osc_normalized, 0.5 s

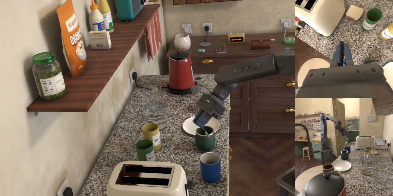R 333 248 235, 9 73 -68, 99 -12 1, 8. Camera -571 958 972, 77 -43 -47, -54 -84 -12

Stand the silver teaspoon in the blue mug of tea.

[-0.309, 0.192, -0.076, 0.232, -0.012, 0.159, 1.00]
